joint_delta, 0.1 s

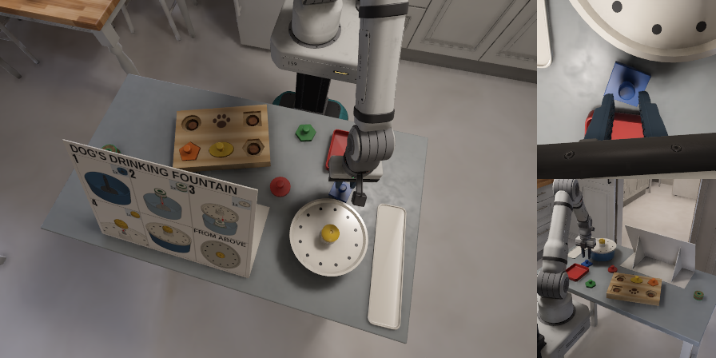R joints -22 35 107 0 39 8, 540 192 64, -1 0 -100, 24 -97 0, 27. Torso joints 539. Base. Camera 831 103 761, -34 -14 -93, -28 96 -5

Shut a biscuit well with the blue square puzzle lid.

R500503501501496499500 B500500500
